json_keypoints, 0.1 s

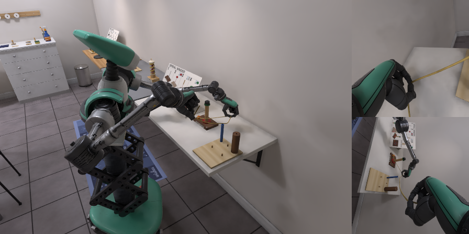R 415 -376 387, 59 1 -80, 10 99 9, 0, tips 17 40 107, 19 53 109, 7 45 63, -10 43 56, -22 42 51. L 704 43 102, 4 -8 -100, -97 22 -5, 0, tips 18 -39 106, 19 -51 108, 7 -45 63, -10 -43 56, -22 -42 51. Base. Camera 299 -1115 840, 5 85 -52, 100 -8 -4
{"right": {"points": [343.2, -377.4, 483.9, 413.6, -386.2, 386.6, 415.6, -366.4, 388.3], "thumb": [17.5, 40.1, 107.1], "index": [18.8, 52.6, 108.8], "middle": [6.7, 44.6, 62.8], "ring": [-10.1, 43.2, 55.8], "little": [-21.7, 41.8, 50.8]}, "left": {"points": [699.5, 52.2, 221.7, 694.1, 44.9, 101.7, 713.6, 40.6, 102.7], "thumb": [18.2, -38.7, 106.3], "index": [19.2, -50.9, 107.8], "middle": [6.7, -44.7, 63.1], "ring": [-9.8, -42.8, 55.9], "little": [-21.8, -41.6, 51.0]}, "base": [0.0, 0.0, 0.000]}

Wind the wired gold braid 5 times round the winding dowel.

{"right": {"points": [364.7, -325.2, 487.4, 436.6, -332.0, 391.1, 438.6, -312.2, 393.3], "thumb": [18.6, 51.9, 99.2], "index": [21.4, 41.2, 100.7], "middle": [6.7, 44.6, 62.7], "ring": [-10.1, 42.9, 55.7], "little": [-21.0, 41.0, 51.5]}, "left": {"points": [722.2, 94.5, 212.6, 712.7, 91.9, 92.6, 732.3, 87.9, 92.8], "thumb": [18.8, -47.1, 101.4], "index": [21.1, -43.2, 102.8], "middle": [6.7, -44.7, 63.0], "ring": [-9.9, -43.1, 55.8], "little": [-21.4, -41.6, 50.9]}}
